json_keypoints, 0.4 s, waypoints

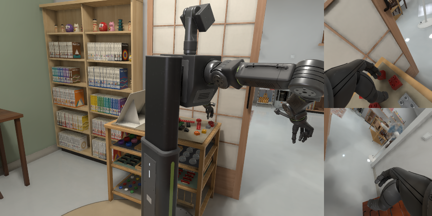R 404 -400 199, 0 0 -100, 98 -17 0, 41, tips 13 12 105, 20 66 106, 5 66 105, -8 34 55, -18 33 50. L 582 319 88, 0 0 -100, -95 -32 0, 41, tips 12 -12 104, 20 -66 105, 5 -66 105, -8 -34 55, -18 -33 50. Base. Camera -644 -793 578, 55 80 -25, 83 -56 3
{"right": {"points": [404.4, -399.8, 318.6, 373.9, -394.7, 198.6, 434.1, -405.3, 198.5], "thumb": [12.6, 12.2, 104.7], "index": [20.3, 65.7, 105.5], "middle": [5.2, 66.3, 105.3], "ring": [-8.4, 33.5, 55.3], "little": [-18.2, 32.7, 50.1]}, "left": {"points": [582.8, 318.8, 208.4, 553.6, 309.0, 88.4, 611.3, 328.6, 88.3], "thumb": [12.3, -12.1, 104.5], "index": [19.8, -65.7, 105.3], "middle": [5.2, -65.8, 105.2], "ring": [-8.1, -34.0, 55.0], "little": [-18.0, -32.7, 50.0]}, "base": [0.0, 0.0, 0.000]}

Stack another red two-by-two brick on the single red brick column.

{"right": {"points": [404.2, -399.8, 318.6, 373.5, -394.6, 198.7, 434.1, -405.2, 198.5], "thumb": [12.7, 11.8, 104.6], "index": [20.3, 65.8, 105.5], "middle": [5.2, 66.3, 105.2], "ring": [-8.4, 33.6, 54.8], "little": [-18.0, 32.7, 50.1]}, "left": {"points": [596.0, 303.1, 192.1, 567.9, 293.9, 71.9, 625.6, 313.1, 72.3], "thumb": [12.5, -11.9, 104.5], "index": [19.7, -65.8, 105.3], "little": [-17.6, -32.7, 49.7]}, "base": [-0.1, -0.1, 0.000]}
